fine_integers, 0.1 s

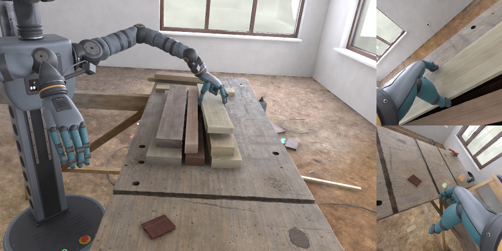R 500 -80 182, 0 1 -100, 100 -9 0, 86, tips 11 -5 124, 21 96 126, 4 96 126, -12 96 122, -28 96 107. L 341 595 101, 0 0 -100, -66 -75 1, 86, tips 16 3 125, 24 -98 125, 7 -98 126, -10 -42 56, -22 -42 51. Camera 1111 -328 553, -63 65 -43, 70 72 5
49967,-8037,18233,-23104,-21201,-38,8592,1109,-468,12443,2058,9618,12572,429,9630,12562,-1237,9620,12162,-2785,9619,10652,34116,59529,10082,29317,-11125,-42,8617,1566,331,12495,2436,-9779,12536,659,-9793,12553,-1033,-4196,5595,-2202,-4171,5059

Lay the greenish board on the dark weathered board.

49963,-8041,18210,-23104,-21200,-40,8580,1115,-458,12447,2135,9632,12605,424,9626,12567,-1266,9568,12201,-2796,9707,10612,34082,59583,10607,29346,-11124,-12,7171,1738,-4258,12193,2270,-7164,12639,599,-7278,12318,-1055,-4216,5585,-2147,-4131,5078
